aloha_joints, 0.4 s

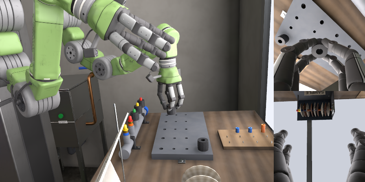R joints 30 -4 58 98 68 -123 -61, 567 -363 367, 82 0 -57, 0 100 0, 126, tips 18 -74 147, 18 74 147, -18 74 147, -18 -74 147. L joints -22 19 33 65 112 157 83, 549 7 123, 2 0 -100, -62 78 -1, 7, tips 19 12 146, 18 -12 146, -18 -12 146, -18 12 146. Torso joints 717. Base. Camera 613 -794 409, -22 94 -26, 97 20 -10
[-0.388, 0.338, 0.580, 1.126, 1.954, 2.737, 1.442, 0.06, 0.019, 0.012, 0.146, 0.018, -0.012, 0.146, -0.018, -0.012, 0.146, -0.018, 0.012, 0.146, 0.531, -0.068, 1.004, 1.706, 1.181, -2.153, -1.072, 1.00, 0.018, -0.074, 0.147, 0.018, 0.074, 0.147, -0.018, 0.074, 0.147, -0.018, -0.074, 0.147, 0.717, 0.000, 0.000, 0.000]

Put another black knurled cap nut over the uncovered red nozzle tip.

[-0.514, -0.192, 1.171, 1.091, 1.819, 2.893, 1.934, 0.00, 0.018, 0.005, 0.143, 0.018, -0.001, 0.142, -0.018, -0.002, 0.141, -0.018, 0.001, 0.142, 0.529, -0.066, 1.001, 1.705, 1.177, -2.151, -1.074, 1.00, 0.018, -0.074, 0.147, 0.018, 0.074, 0.147, -0.018, 0.074, 0.147, -0.018, -0.074, 0.147, 0.717, 0.000, 0.000, 0.000]
